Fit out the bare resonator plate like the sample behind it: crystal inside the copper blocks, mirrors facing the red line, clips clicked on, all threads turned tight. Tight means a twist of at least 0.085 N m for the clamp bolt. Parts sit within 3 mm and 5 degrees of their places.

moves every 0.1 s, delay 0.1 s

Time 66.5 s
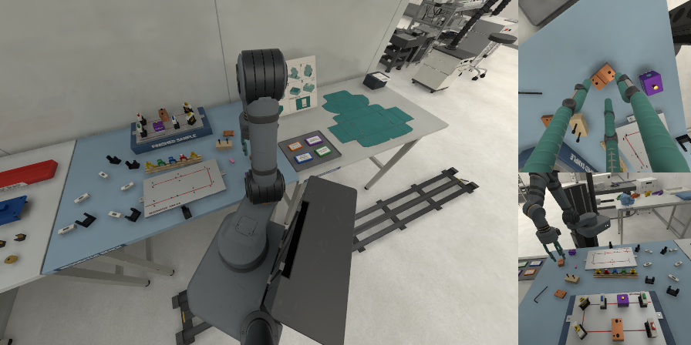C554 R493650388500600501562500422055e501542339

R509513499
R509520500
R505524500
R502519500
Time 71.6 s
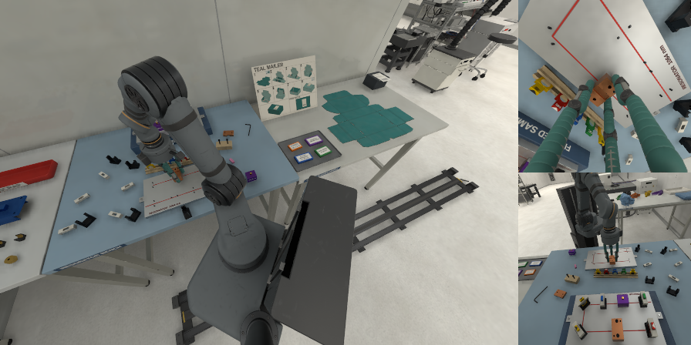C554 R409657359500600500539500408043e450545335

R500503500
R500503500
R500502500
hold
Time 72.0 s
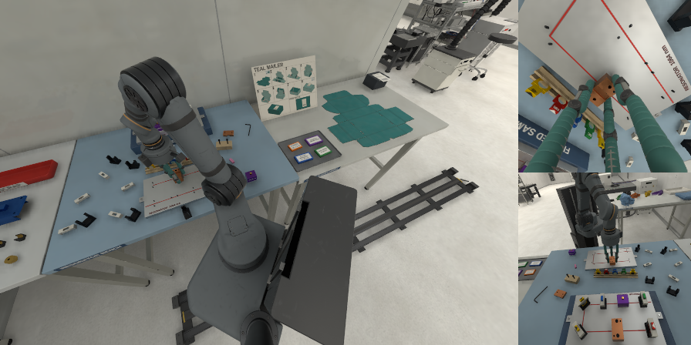C554 R409658359501600500540500408043e449546335

hold
R500499500
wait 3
R500500500500500500510
R500500500500500500509
hold
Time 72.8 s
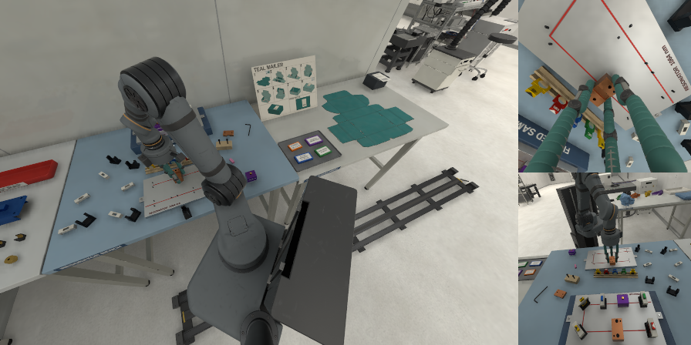C554 R409658359501600500540500408043e449546335

hold
R500498500
R500493500
R501486500
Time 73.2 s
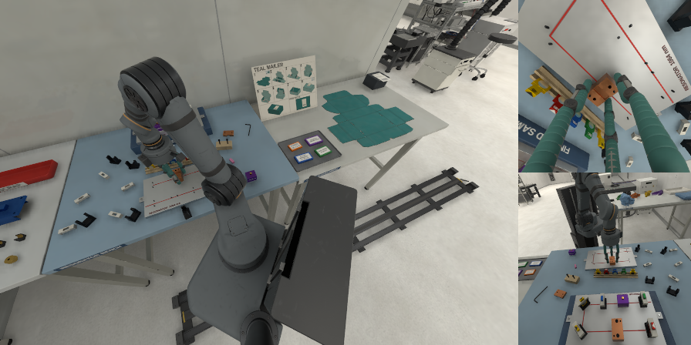C554 R409658359501600500539500408052e449546335

R504479501
R511477505500498500500
R527482512500496500500
R541489519500494500500
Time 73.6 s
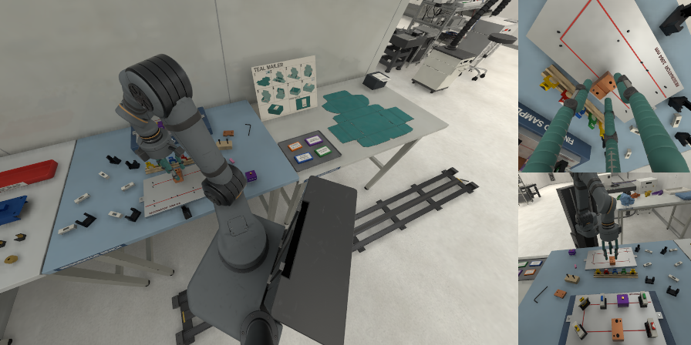C554 R411650360500600501541500409052e455544333

R552495524500492500500
R557500526500491499500
R559504526500491499500
R558507527500491499500
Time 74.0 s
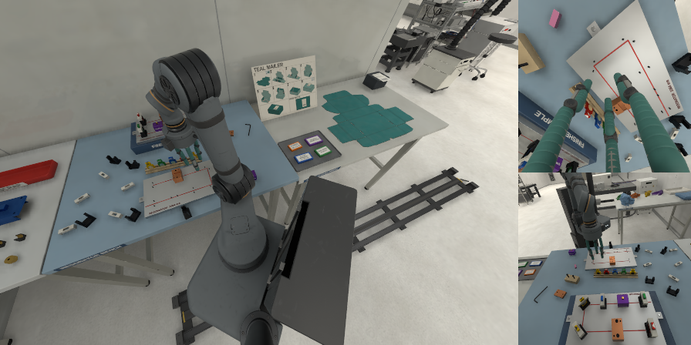C554 R429647369500600501549501413052e470542334

R557510527500491499500
R553513524500491499500
R543513519500493500500
R531512514501496499500
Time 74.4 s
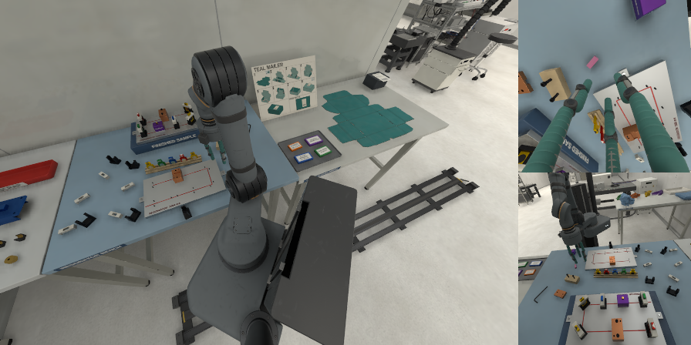C554 R458651382500600500563500422052e482542339

R517510508501498499500
R506507504
hold
hold
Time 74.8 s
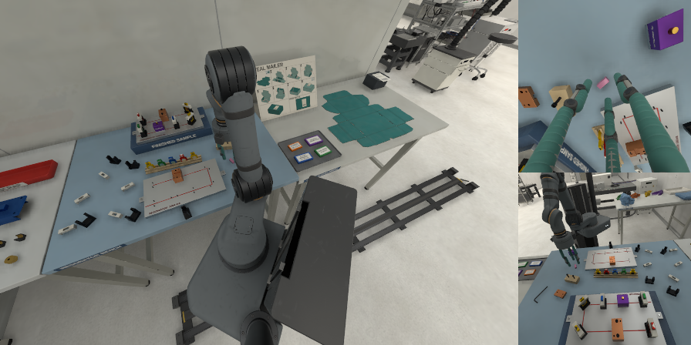C554 R467656386500600500566500425052e486543344

hold
hold
hold
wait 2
R500505499500499500475
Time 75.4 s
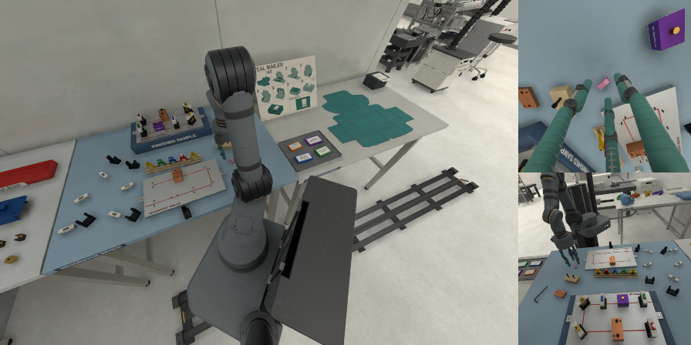C554 R467656386500600500566500425052e486543344

R500510499
R500513500
R500514500
R500512500
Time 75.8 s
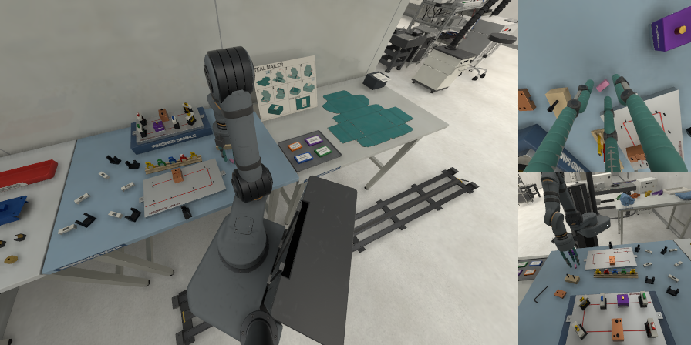C554 R467659386500600500566500425041e485544346

R500507500
hold
R500500500
hold
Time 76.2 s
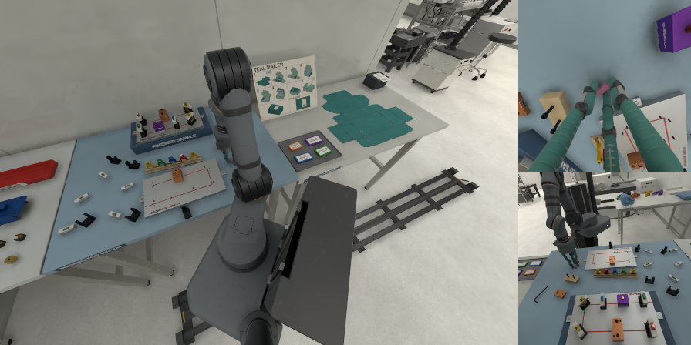C554 R467663386500600500566500425027e484545348

hold
R500500500500500500481
hold
hold
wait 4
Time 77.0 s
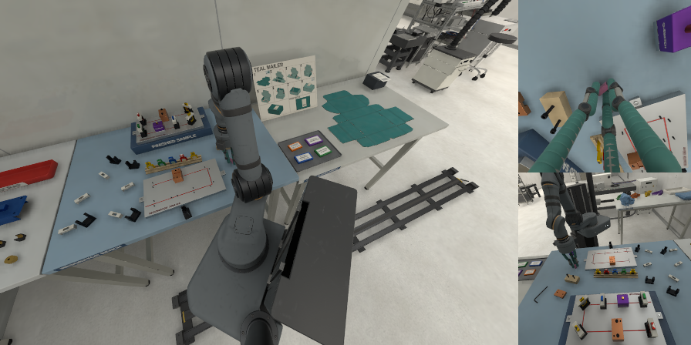C554 R467663386500600500566500425016e484545348

hold
hold
hold
R499496500
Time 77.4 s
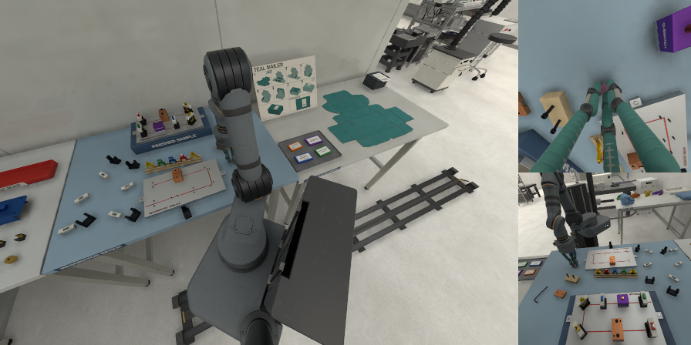C554 R467663386500600500566500425015e484545348

R498490499500501500500
R490483496500509500500
R477477490499521500500
R464476485499531500500
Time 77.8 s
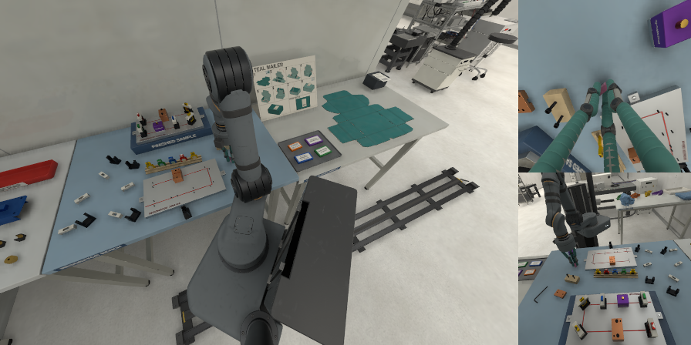C554 R465659385500600501562501421015e484544344

R455480481499540500500
R450485479499545500500
R449489478499546500500
R449492478500546501500
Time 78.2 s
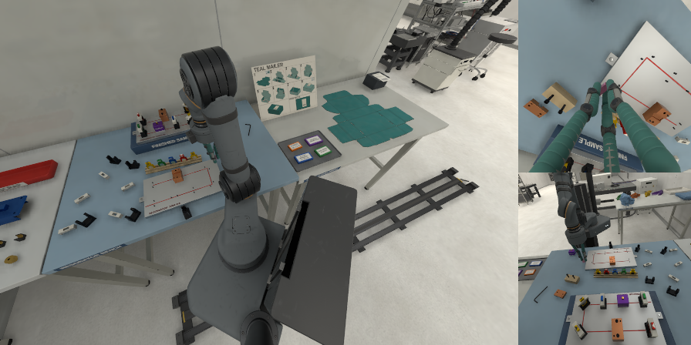C554 R446649377500600500509500400015e475542336

R449495479500546501500
R449497479499546501500
R450500479499546500500
R456503481500541500500
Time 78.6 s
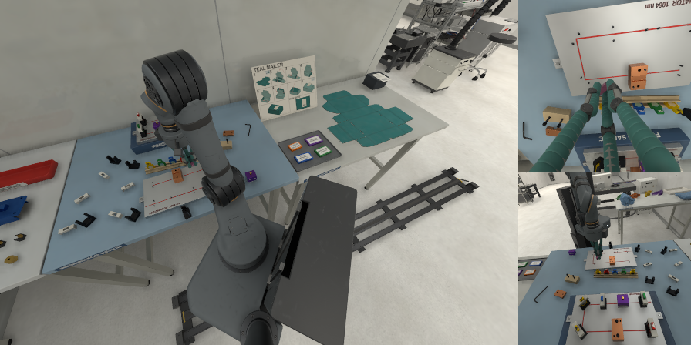C554 R423647367500600500442500419015e460542331

R465506485501532501500
R476507491501522502500e485503500
R488507495500512501500
R496505499
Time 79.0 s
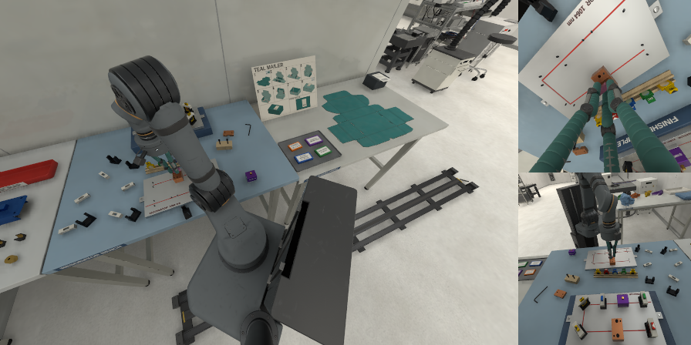C554 R408649360501600500410501457015e448543330

R499502500500501501500
hold
hold
hold
